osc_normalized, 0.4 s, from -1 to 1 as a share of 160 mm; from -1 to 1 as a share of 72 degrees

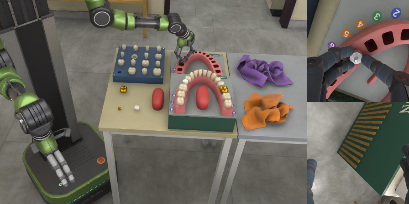R 618 -220 212, 53 0 -85, 85 0 53, 126, tips 0 -75 146, 12 74 147, -12 74 147. L 272 635 58, 0 0 -100, 29 96 0, 10, tips 0 14 145, 12 -15 146, -12 -12 146. Base. Camera 1276 -369 1153, -55 44 -71, 62 79 1

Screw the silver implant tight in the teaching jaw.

[0.000, 0.000, 0.000, 0.000, 0.000, 0.000, -1.00, 0.000, 0.000, 0.000, 0.000, 0.000, 0.000, 0.000, 0.000, 0.000, 0.002, -0.001, 0.013, 0.001, 0.006, 0.082, 0.80, 0.000, 0.131, 0.056, 0.000, -0.105, 0.037, 0.000, -0.086, 0.033, 0.000, 0.000, 0.000]
